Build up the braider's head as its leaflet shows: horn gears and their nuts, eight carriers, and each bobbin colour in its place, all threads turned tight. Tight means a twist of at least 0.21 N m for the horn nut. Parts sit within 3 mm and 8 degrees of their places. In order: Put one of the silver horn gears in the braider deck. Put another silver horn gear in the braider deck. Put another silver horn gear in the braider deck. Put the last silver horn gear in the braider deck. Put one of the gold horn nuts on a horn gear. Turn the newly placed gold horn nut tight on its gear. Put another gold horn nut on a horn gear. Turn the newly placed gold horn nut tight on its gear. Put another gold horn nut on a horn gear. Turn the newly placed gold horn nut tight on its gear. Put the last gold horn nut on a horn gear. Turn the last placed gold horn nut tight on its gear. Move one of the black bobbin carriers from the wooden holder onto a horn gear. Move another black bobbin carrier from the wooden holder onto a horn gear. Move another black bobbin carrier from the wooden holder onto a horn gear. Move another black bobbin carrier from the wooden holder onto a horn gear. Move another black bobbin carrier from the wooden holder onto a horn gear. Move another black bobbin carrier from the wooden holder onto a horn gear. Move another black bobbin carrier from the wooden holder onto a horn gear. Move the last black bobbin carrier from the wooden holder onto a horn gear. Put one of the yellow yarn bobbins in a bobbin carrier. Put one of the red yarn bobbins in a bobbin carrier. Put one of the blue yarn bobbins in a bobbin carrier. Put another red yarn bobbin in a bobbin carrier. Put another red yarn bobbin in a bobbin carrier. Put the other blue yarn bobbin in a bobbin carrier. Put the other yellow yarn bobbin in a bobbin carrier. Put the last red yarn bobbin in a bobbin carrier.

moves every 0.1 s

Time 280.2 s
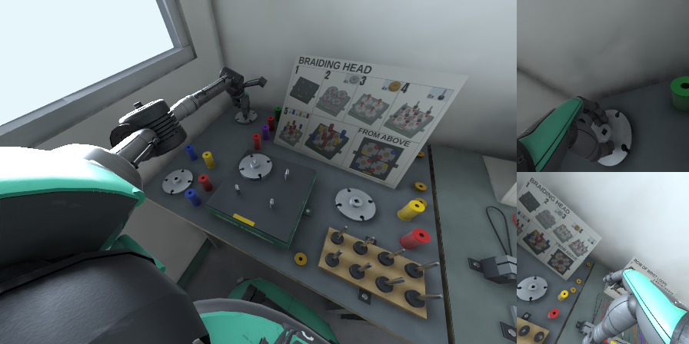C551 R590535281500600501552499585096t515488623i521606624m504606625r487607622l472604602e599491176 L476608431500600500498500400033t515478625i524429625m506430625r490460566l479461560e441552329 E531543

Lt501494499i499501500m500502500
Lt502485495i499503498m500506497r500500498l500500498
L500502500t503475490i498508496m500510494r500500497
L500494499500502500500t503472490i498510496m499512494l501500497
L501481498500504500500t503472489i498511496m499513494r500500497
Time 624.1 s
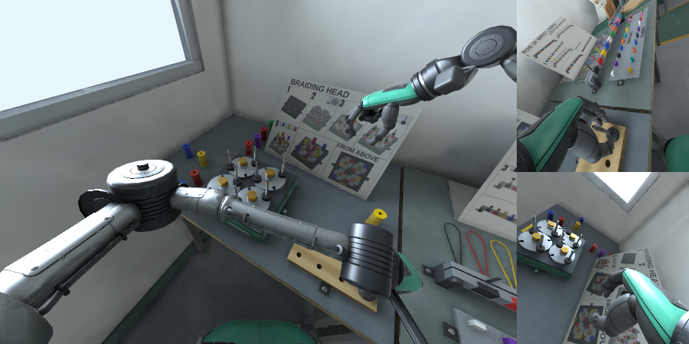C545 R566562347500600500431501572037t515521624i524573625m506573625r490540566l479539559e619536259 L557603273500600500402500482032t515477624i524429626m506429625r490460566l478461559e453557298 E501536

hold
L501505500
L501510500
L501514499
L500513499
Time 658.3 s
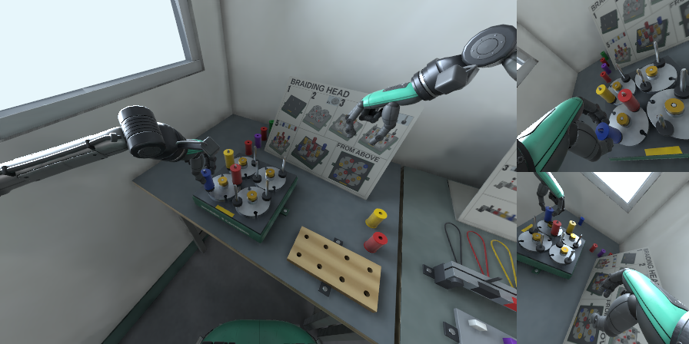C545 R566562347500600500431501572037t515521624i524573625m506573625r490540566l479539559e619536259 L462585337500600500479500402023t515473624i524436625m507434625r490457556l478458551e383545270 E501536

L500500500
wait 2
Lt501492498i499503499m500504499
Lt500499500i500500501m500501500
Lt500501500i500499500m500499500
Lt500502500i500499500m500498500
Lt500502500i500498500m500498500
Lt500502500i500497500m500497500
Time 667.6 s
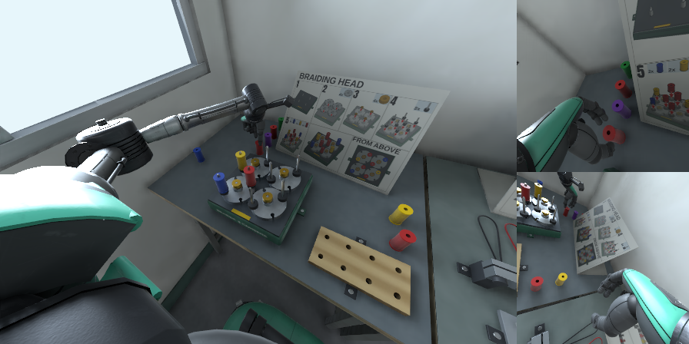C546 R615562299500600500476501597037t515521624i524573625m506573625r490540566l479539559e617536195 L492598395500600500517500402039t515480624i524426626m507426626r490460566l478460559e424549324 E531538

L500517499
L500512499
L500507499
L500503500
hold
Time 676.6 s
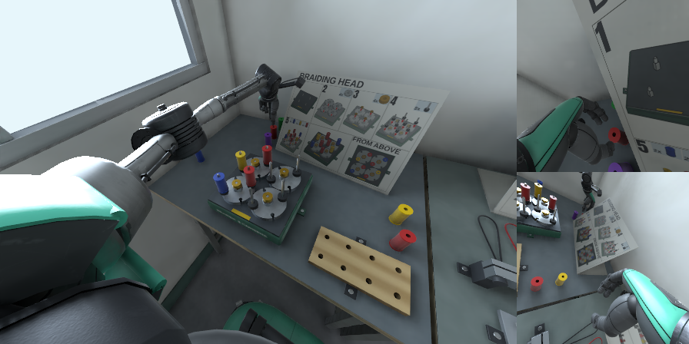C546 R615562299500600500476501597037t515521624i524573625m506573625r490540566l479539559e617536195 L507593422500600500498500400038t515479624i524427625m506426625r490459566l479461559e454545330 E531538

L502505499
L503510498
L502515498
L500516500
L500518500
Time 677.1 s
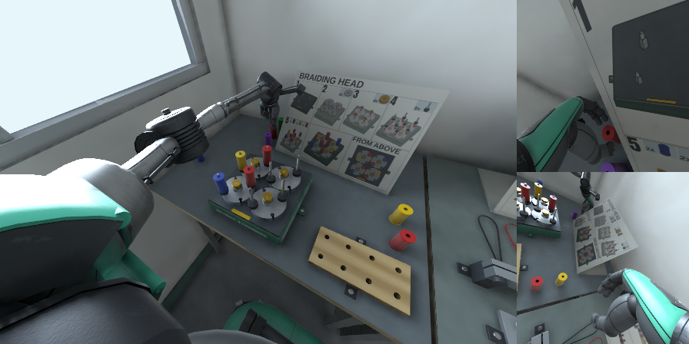C546 R615562299500600500476501597037t515521624i524573625m506573625r490540566l479539559e617536195 L508598421500600500498500400038t515479624i524427625m506426625r490459566l479461559e454548329 E531538

L500518500
L500513500
L500507500
L500502499
hold
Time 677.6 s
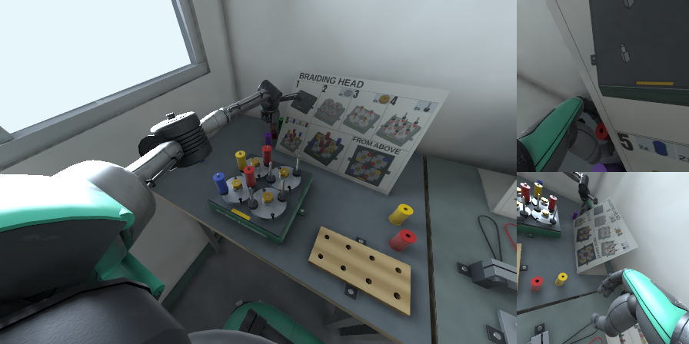C546 R615562299500600500476501597037t515521624i524573625m506573625r490540566l479539559e617536195 L508604421500600500498500400038t515479624i524427625m506426625r490459566l479461559e455550329 E531538

hold
hold
L500489500
L500479500
L500472500e497487504
L499476500e498487503
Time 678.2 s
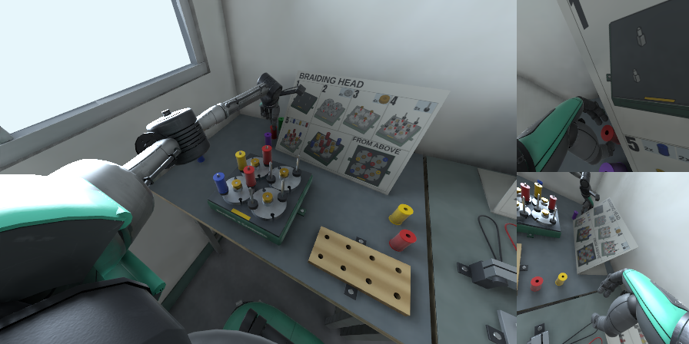C546 R615562299500600500476501597037t515521624i524573625m506573625r490540566l479539559e617536195 L508599421500600500498500400038t515479624i524427625m506426625r490459566l479461559e454547329 E531538

L500483500
hold
L500499500
hold
hold
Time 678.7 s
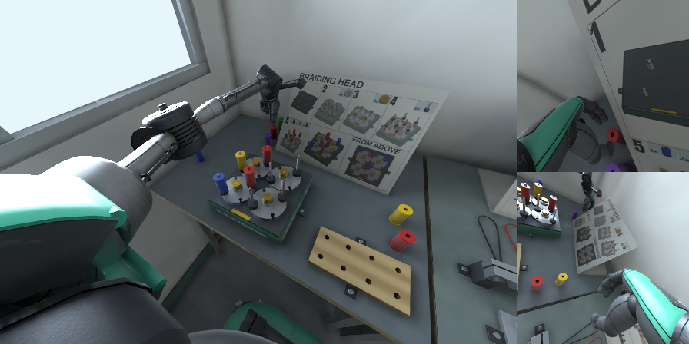C546 R615562299500600499476501597037t515521624i524573625m506573625r490540566l479539559e617536195 L508593421500600500498500400038t515479624i524427625m506426625r490459566l479461559e454545330 E531538

L500504500
L499510500
L499515499
L500516499
L500517500
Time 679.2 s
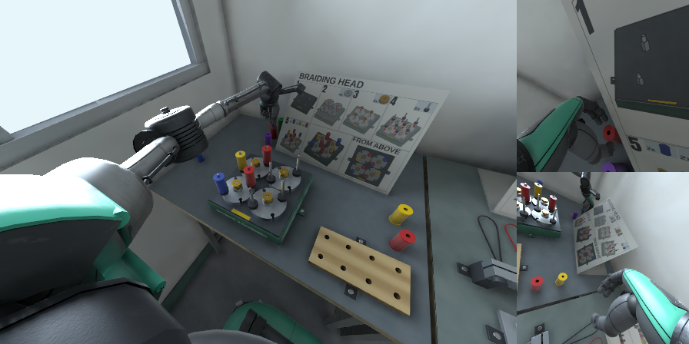C546 R615562299500600500476501597037t515521624i524573625m506573625r490540566l479539559e617536195 L508598421500600500498500400038t515479624i524427625m506426625r490459566l479461559e454547329 E531538

L500517500
L499512500
L500506500
L500503500
L500501499
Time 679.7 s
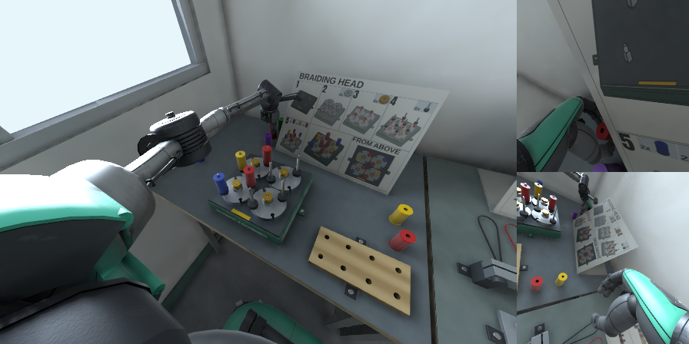C546 R615562299500600500476501597037t515521624i524573625m506573625r490540566l479539559e617536195 L508604421500600500498500400038t515479624i524427625m506426625r490459566l479461559e455550329 E531538

hold
hold
hold
L500489500
L500479500
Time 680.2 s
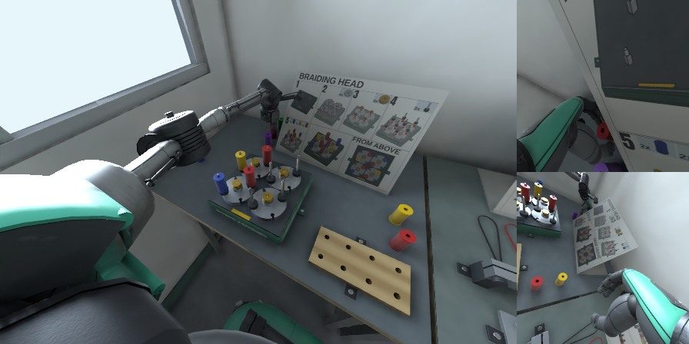C546 R615562299500600499476501597037t515521624i524573625m506573625r490540566l479539559e617536195 L508601421500600500498500400038t515479624i524427625m506426625r490459566l479461559e455549329 E531538

L500472500
L499475500
L500483500
hold
hold
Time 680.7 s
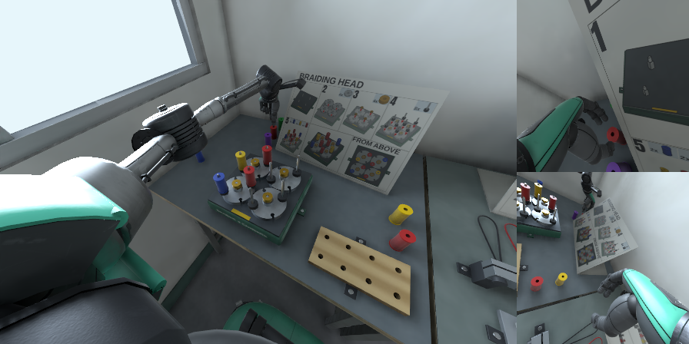C546 R615562299500600500476501597037t515521624i524573625m506573625r490540566l479539559e617536195 L508593421500600500498500400038t515479624i524427625m506426625r490459566l479461559e454546330 E531538

hold
L500504500
L500509500500499500500
L500515500
L500517500
L500518500
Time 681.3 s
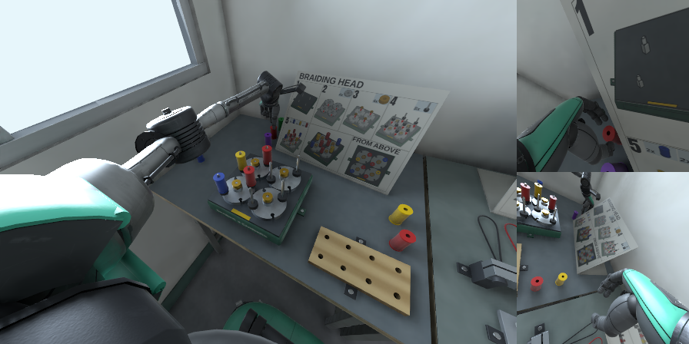C546 R615562299500600500476501597037t515521624i524573625m506573625r490540566l479539559e617536195 L508598421500600500499500400038t515479624i524427625m506426625r490460566l479461559e455548329 E531538

L500517500
L500512499
L500507499
hold
L500501500
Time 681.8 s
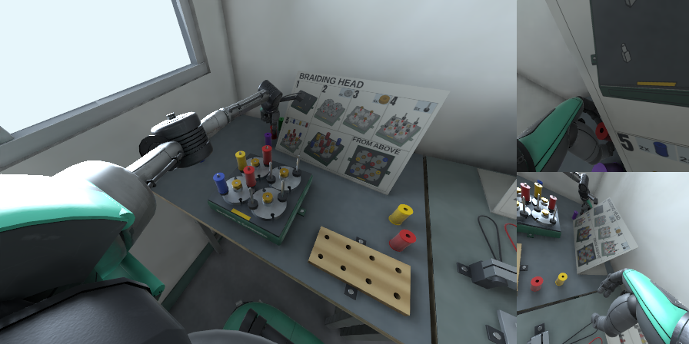C546 R615562299500600500476501597037t515521624i524573625m506573625r490540566l479539559e617536195 L508604421500600500499500400038t515479624i524427625m506426625r490460566l479461559e456550329 E531538

hold
hold
hold
L500489500
L499479500
L500472500e494487503
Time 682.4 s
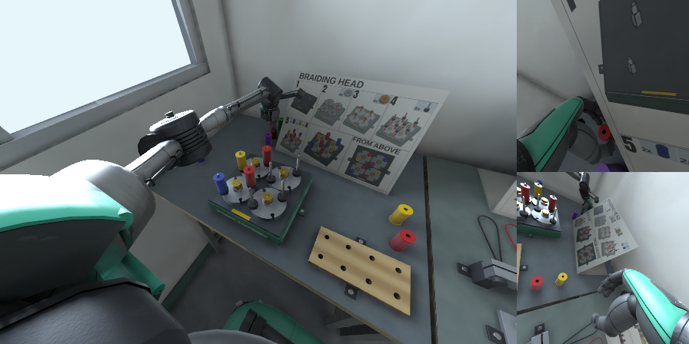C546 R615562299500600499476501597037t515521624i524573625m506573625r490540566l479539559e617536195 L508600421500600500499500400038t515479624i524427625m506426625r490460566l479461559e455549329 E531538

L500475499
L499483500
L500493500
hold
hold
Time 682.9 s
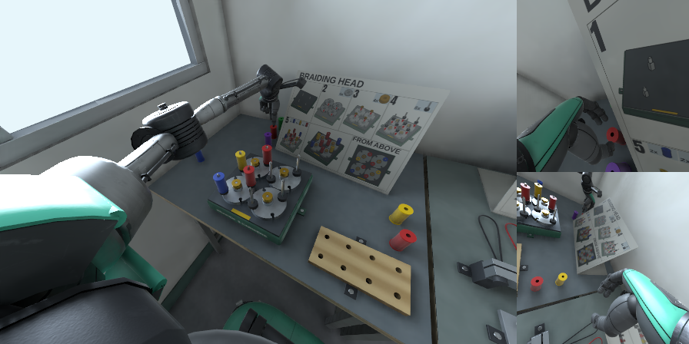C546 R615561299500600500476501597037t515521624i524573625m506573625r490540566l479539559e617536195 L508593421500600500499500400038t515479624i524427625m506426625r490460566l479461559e454545330 E531538

L500504500
L500510499
L499515499
L500516499
L500517500
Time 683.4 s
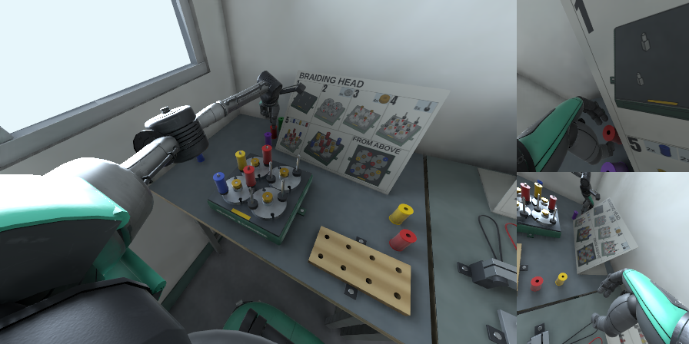C546 R615561299500600500476501597037t515521624i524573625m506573625r490540566l479539559e617536195 L508598421500600500499500400038t515479624i524427625m506426625r490460566l479461559e454547329 E531538

L500517500
L499512500
L500506500
hold
hold
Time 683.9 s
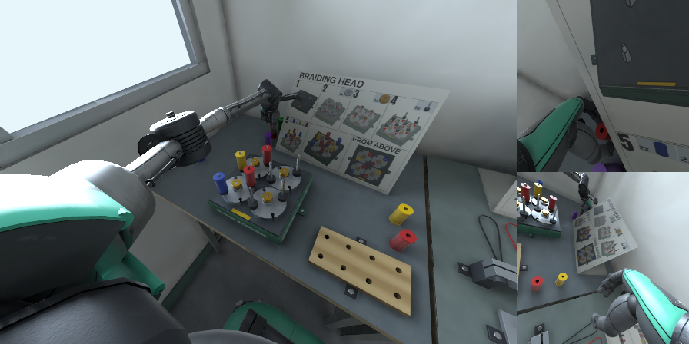C546 R615561299500600500476501597037t515521624i524573625m506573625r490540566l479539559e617536195 L508603421500600500499500400038t515479624i524427625m506426625r490460566l479461559e455549329 E531538

hold
L499490500
L499480500
L500473500
L500475500
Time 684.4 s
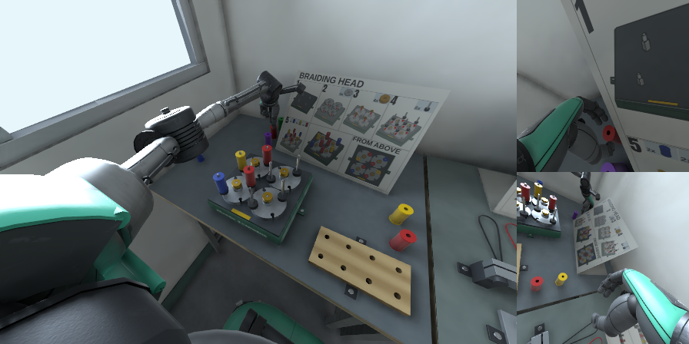C546 R615561299500600500476501597037t515521624i524573625m506573625r490540566l479539559e617536195 L508596421500600500499500400038t515479624i524427625m506426625r490460566l479461559e454547329 E531538

L500483500
hold
hold
hold
L500504499
L501509499
